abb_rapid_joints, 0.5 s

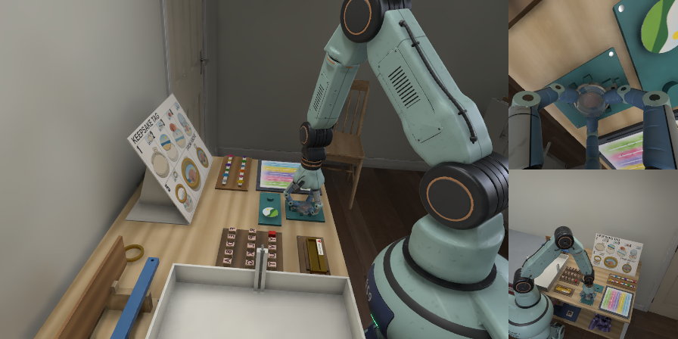R joints 57 36 122 16 18 -12, 202 -346 9, 0 0 -100, 50 -86 0, 38, tips 0 -31 133, 23 12 133, -22 11 133. Torso joints 296. Base. Camera 359 504 601, 1 -88 -48, -100 -4 6
MoveAbsJ [56.7,36.5,122.4,16.5,18.2,-12.3], vmax, fine, tool0;
g_MoveTo 38.1;
Set_thumb [0.0,-30.8,132.8];
Set_index [22.6,11.6,132.9];
Set_middle [-22.3,11.1,133.2];
Set_torso [296.3];
Set_base [0.0,0.0,0.0];

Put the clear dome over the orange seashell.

MoveAbsJ [56.7,36.2,122.5,16.3,18.4,-12.1], vmax, fine, tool0;
g_MoveTo 45.1;
Set_thumb [0.0,-33.4,136.0];
Set_index [25.4,13.1,133.2];
Set_middle [-25.1,12.5,133.4];
Set_base [-0.1,-0.2,0.0];
